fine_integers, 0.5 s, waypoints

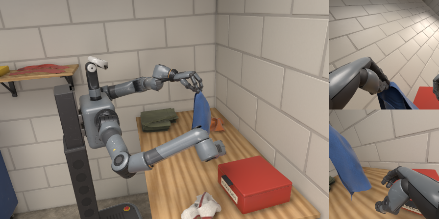R 457 -543 224, 0 77 -64, 100 0 1, 50, tips 17 13 123, 27 80 125, 6 80 124, -16 80 121. L 498 -377 462, 45 -50 -74, -50 55 -67, 0, tips 14 -40 124, 23 -45 123, 6 -53 126, -13 -48 121. Base. Camera -79 -1425 844, 33 87 -37, 92 -38 -6
45688,-54310,22412,-16979,-17068,-7991,5011,1654,1343,12344,2657,8002,12461,560,8006,12436,-1558,8028,12084,49775,-37700,46156,-9700,25377,-9719,0,1442,-4013,12382,2334,-4544,12313,560,-5298,12613,-1264,-4786,12096,0,0,0

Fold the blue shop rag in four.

44650,-53512,21756,-17381,-16100,-8971,4167,1654,1943,12345,2657,7502,12461,560,7506,12436,-1558,7528,12084,49774,-37686,46143,-9691,25374,-9717,0,2364,-8179,9975,2140,-2517,11147,560,-3694,11756,-1312,-4821,12091,2,0,-1
